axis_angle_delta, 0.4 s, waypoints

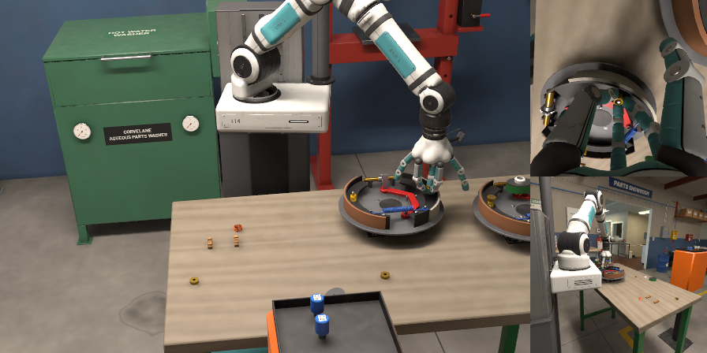R 359 489 96, 0 0 -100, 96 -27 0, 10, tips 0 -13 147, 89 -29 145, 7 10 147, -8 10 146, -89 -29 145. Base. Camera 1966 267 1006, -87 -11 -48, -11 99 -4

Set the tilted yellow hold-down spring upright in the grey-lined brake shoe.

position: 0.0 0.0 -0.6; rotation: 0.40 -0.19 -0.90 0.3; gripper: 0.0; thumb: 0.0 0.9 -0.5; index: 0.0 0.0 0.0; middle: -0.4 -0.7 -0.4; ring: 0.4 -0.6 -0.4; little: -0.1 0.0 0.0
base: 0.0 0.0 0.0
